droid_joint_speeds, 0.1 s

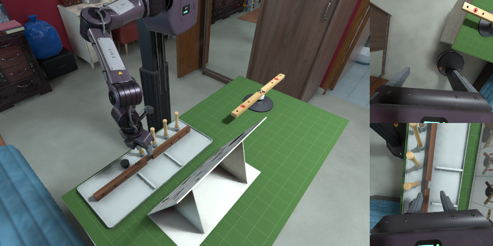R joints 87 93 -114 67 -70 24 -23, 288 -627 104, 2 25 -97, 100 -4 1, 44. L joints 14 120 -3 123 -83 31 120, 338 403 361, 0 0 -100, 0 -100 0, 110. Torso joints 862. Base. Camera 711 -1063 761, -37 65 -67, 87 49 0

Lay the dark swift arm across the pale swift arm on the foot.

[-0.17, -0.01, -0.19, -0.25, 0.33, 0.31, 0.34, 0.60, -0.01, 0.00, 0.00, 0.00, 0.00, 0.00, 0.00, 0.00, 0.000, 0.000, 0.000, 0.00]
